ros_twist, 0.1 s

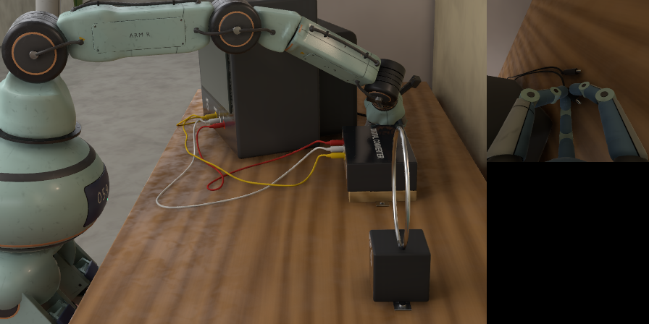R 660 366 23, 8 78 -62, 11 -62 -78, 5, tips 0 -8 143, 11 5 145, -11 1 145. Base. Camera 480 -1315 569, -9 93 -35, 100 8 -6

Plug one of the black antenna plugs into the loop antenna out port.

twist: {linear: {x: 0.005, y: -0.074, z: 0.059}, angular: {x: 0.00, y: 0.00, z: 0.00}}
gripper: {position: 0.000}
thumb: {thumb_x: 0.000, thumb_y: 0.000, thumb_z: 0.000}
index: {index_x: 0.000, index_y: 0.000, index_z: 0.000}
middle: {middle_x: 0.000, middle_y: 0.000, middle_z: 0.000}
cmd_vel: {linear: {x: 0.000, y: 0.000}, angular: {z: 0.00}}
